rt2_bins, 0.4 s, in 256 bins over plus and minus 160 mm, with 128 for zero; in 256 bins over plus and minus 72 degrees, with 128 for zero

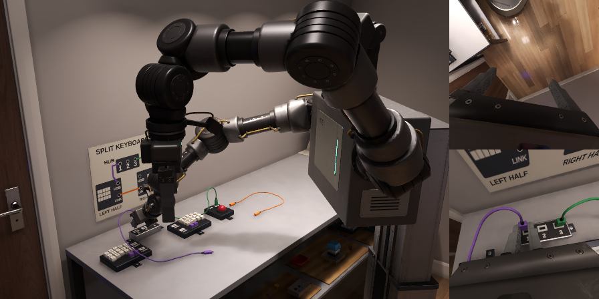R 713 -404 68, 52 -56 -65, -74 -68 0, 16. L 534 348 494, 0 0 -100, 0 100 0, 110. Base. Camera 487 1058 816, -7 -95 -30, -100 7 0

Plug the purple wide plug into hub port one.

0 127 128 125 127 127 128 254 128 128 128 128 128 128 0 128 128 128
